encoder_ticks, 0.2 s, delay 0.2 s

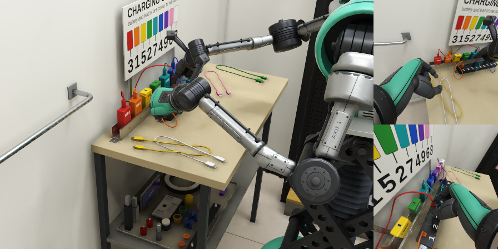R joints 60 11 -70 74 8 -105 147, 603 -93 117, 54 1 -84, 5 -100 2, 0, tips 14 37 124, 16 56 126, 7 45 63, -10 43 56, -21 41 51. L joints 2 35 3 118 60 -62 29, 476 199 167, 7 -65 -76, -100 -4 -6, 12, tips 15 -27 124, 16 -66 126, 6 -44 74, -10 -40 66, -21 -39 59. Torso joints 308. Base. Camera 17 1188 744, 33 -80 -50, -91 -40 4
2736,2177,1249,2890,2139,853,3721,0,14,37,124,16,56,126,7,45,63,-10,43,56,-21,41,51,2075,2452,2086,3390,2731,1345,2372,12,15,-27,124,16,-66,126,6,-44,74,-10,-40,66,-21,-39,59,308,0,0,2048

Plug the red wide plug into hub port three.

2697,2144,1235,2820,2078,902,3815,0,16,44,122,17,48,123,7,45,63,-10,43,57,-22,41,51,2075,2452,2086,3390,2730,1345,2373,13,15,-27,124,15,-66,126,6,-44,74,-10,-40,65,-21,-39,60,308,0,0,2048
